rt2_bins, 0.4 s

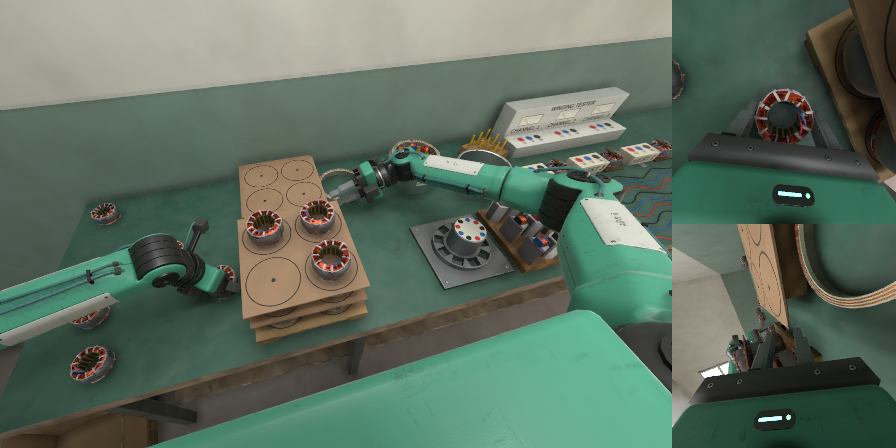R 654 -169 76, 1 93 -37, -1 -37 -93, 28. L 505 161 22, 26 -20 -94, -61 -79 0, 75. Base. Head -16 50. Camera 130 -21 613, 62 -17 -77, -27 -96 0

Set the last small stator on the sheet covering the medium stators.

0 128 128 128 128 128 128 190 128 128 186 128 128 128 104 128 128 128 128 128
